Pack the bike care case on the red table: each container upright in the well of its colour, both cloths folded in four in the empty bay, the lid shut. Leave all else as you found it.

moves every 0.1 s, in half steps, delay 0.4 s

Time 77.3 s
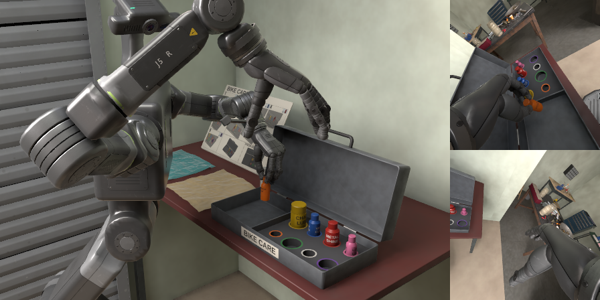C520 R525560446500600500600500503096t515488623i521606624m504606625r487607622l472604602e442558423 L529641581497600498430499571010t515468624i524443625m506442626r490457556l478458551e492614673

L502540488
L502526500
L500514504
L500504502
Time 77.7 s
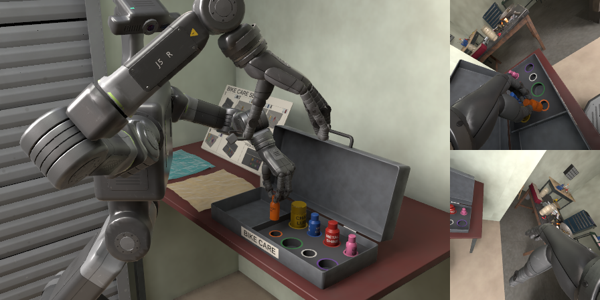C520 R526561445500600500600500503096t515488623i521606624m504606625r487607622l472604602e442558423 L534648564500600500433499574010t515468624i524443625m506442626r490457556l478458551e504621657

hold
hold
hold
hold
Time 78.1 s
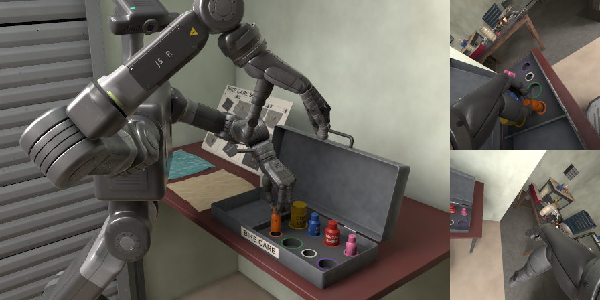C520 R525560446500600500600500503096t515488623i521606624m504606625r487607622l472604602e442558423 L534655562500600500433500575010t515468624i524443625m506442626r490457556l478458551e503625656

hold
hold
L500498504
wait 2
L500500502
hold
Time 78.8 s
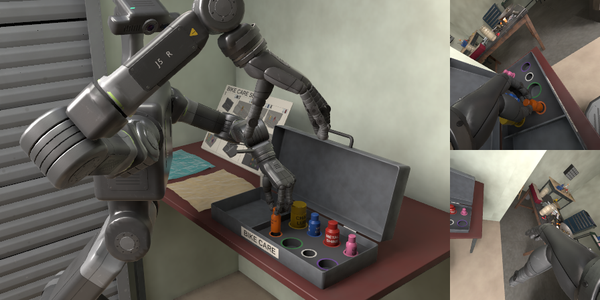C520 R525561446500600500600500503096t515488623i521606624m504606625r487607622l472604602e442558423 L534655562500600500433500575010t515468624i524443625m506442626r490457556l478458551e503625656

hold
L500506502
L500512502
L500514502
L500512502
L500514502
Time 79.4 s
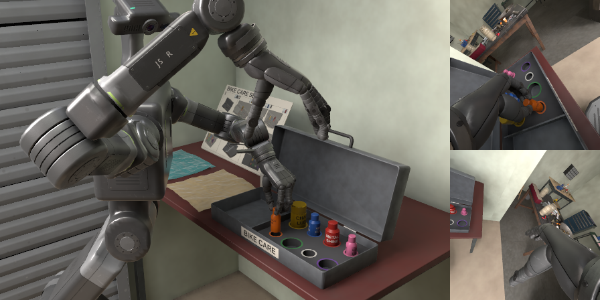C520 R525561445500600500600500503096t515488623i521606624m504606625r487607622l472604602e442558423 L534655563500600500433500575010t515468624i524443625m506442626r490457556l478458551e502625657

L500518502
L500518502e496502502
L502516502
L502514502
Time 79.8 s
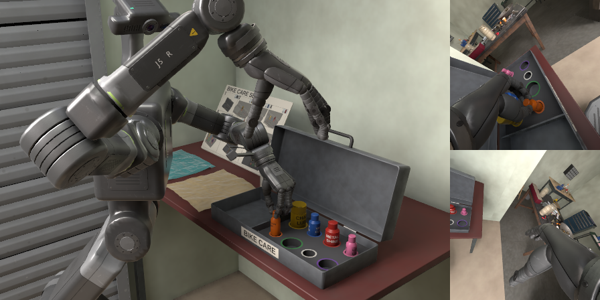C520 R525561446500600500600500503096t515488623i521606624m504606625r487607622l472604602e442558423 L534658563500600500434500575010t515468624i524443625m506442626r490457556l478458551e501626657

L500510502
L500504502
hold
hold
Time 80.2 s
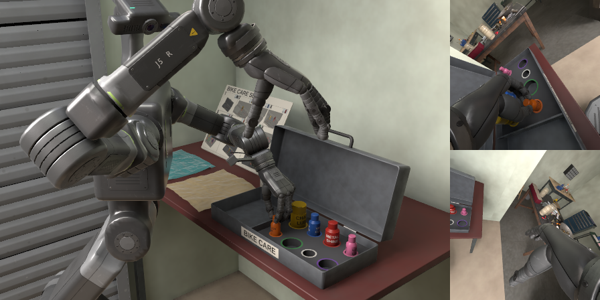C520 R525560445500600500600500503096t515488623i521606624m504606625r487607622l472604602e442558423 L534661563500600500433500575010t515468624i524443625m506442626r490457556l478458551e500627657

Lt501493498i499504499m500504498
Lt500499500i500500501m500501500
Lt500501500i500499500m500499500
Lt500501500i500498500m500498500
Lt500502500i500498499m500498500
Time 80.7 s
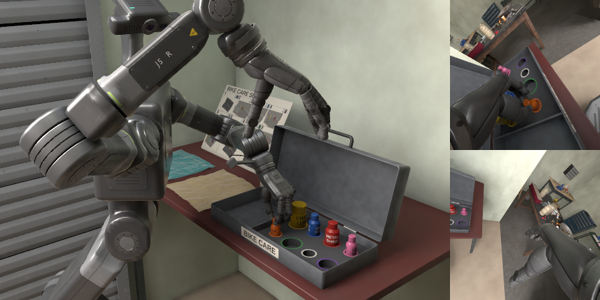C520 R525561445500600500600500503096t515488623i521606624m504606625r487607622l472604602e442558423 L534663563500600500433500575010t515468624i524444625m506442625r490457556l478458551e500628657

Lt500502500i500497500m500497500
Lt500507500i500491500m500491500r500502504l500501503
Lt500505500
Lt500502500i499494500r500502507l501502506
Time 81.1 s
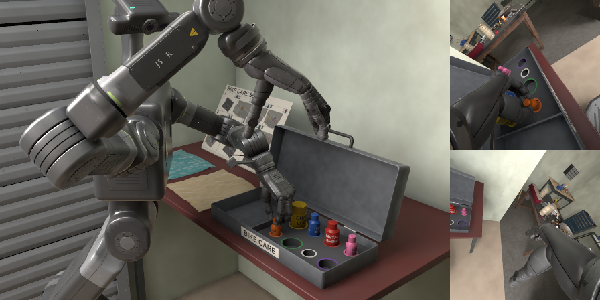C520 R525561445500600500600500503096t515488623i521606624m504606625r487607622l472604602e442558423 L534663563500600500433500575014t515470625i525441626m506441626r490457556l478458551e500628657

Lr500500504l500501503
Lr500500504
Ll500500502
Lr500500502
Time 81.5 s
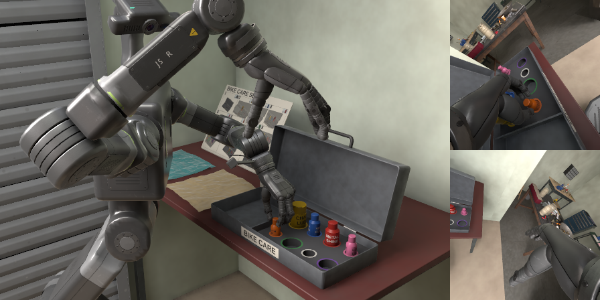C520 R525561445500600500600500503096t515488623i521606624m504606625r487607622l472604602e442558423 L534663563500600500433500575028t515476625i525433626m506432626r490459559l478459553e500628657

Lr500500502
Ll501500501
Lr500501501l501500501
hold
L500486502t500505500i500495500m500496500l500501501
L500466502t500510500i500490500m500490500
